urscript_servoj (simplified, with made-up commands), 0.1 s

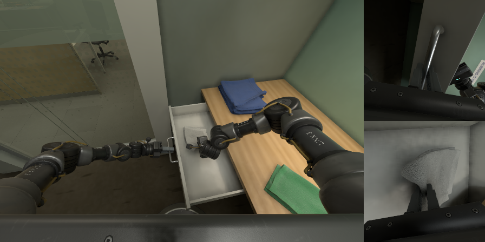R joints 72 17 -125 99 -32 -54 -124, 511 -106 778, 56 10 -82, 81 15 57, 12. L joints 47 31 -104 72 6 26 -42, 487 62 759, 17 -91 -37, 7 -36 93, 12. Torso joints 806. Base. Head 0 52. Camera 125 0 1497, 62 0 -78, 0 -100 0
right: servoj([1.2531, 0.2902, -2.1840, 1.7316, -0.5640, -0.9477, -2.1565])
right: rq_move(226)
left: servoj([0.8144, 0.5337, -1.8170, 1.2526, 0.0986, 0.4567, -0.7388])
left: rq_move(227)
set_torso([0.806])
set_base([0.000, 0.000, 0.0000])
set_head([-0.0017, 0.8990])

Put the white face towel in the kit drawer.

right: servoj([1.2413, 0.2979, -2.2134, 1.7646, -0.5109, -0.9992, -2.1723])
right: rq_move(237)
left: servoj([0.8148, 0.5328, -1.8170, 1.2499, 0.0996, 0.4572, -0.7405])
left: rq_move(255)
set_base([0.000, 0.000, -0.0002])
